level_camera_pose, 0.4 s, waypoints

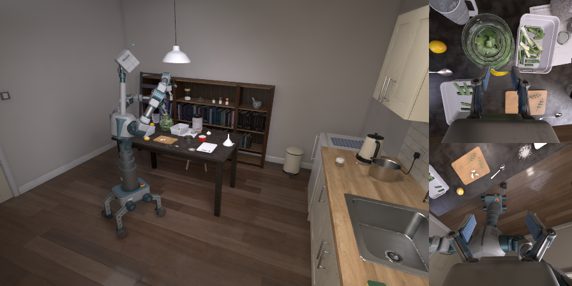R -438 494 2153, 0 100 0, 70 0 -71, 96. L -587 779 2628, 21 91 35, 90 -4 -44, 43. Base. Camera 1022, 1 40 92, 100 -3 0
R390623788500600500570500429096 L353695907521591535590496456043 B500500500

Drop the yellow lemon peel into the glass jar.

L355694924528587541584499445042
